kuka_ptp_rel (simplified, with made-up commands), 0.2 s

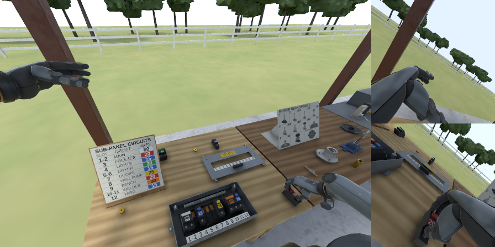R joints -39 62 15 83 105 -36 -53, 279 -652 65, 1 0 -100, 100 7 1, 34, tips 16 21 123, 26 71 125, 6 71 124, -13 40 59. L joints 36 60 -1 104 -90 50 -115, 587 136 640, 19 -94 -27, -98 -18 -5, 96, tips 17 13 122, 29 -106 123, 6 -107 125, -18 -107 121. Torso joints 859. Base. Camera 133 -27 767, 76 -24 -61, -30 -95 0

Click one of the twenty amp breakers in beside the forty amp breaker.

R: PTP_REL {A1 -5.14, A2 1.86, A3 4.26, A4 4.63, A5 0.12, A6 -0.20, A7 3.30}
R: GRIP(18.9)
R: SET_ring({ring_x -0.1, ring_y 1.0, ring_z -1.4})
L: PTP_REL {A1 -0.06, A2 0.01, A3 0.06, A4 0.02, A5 0.04, A6 0.01, A7 -0.03}
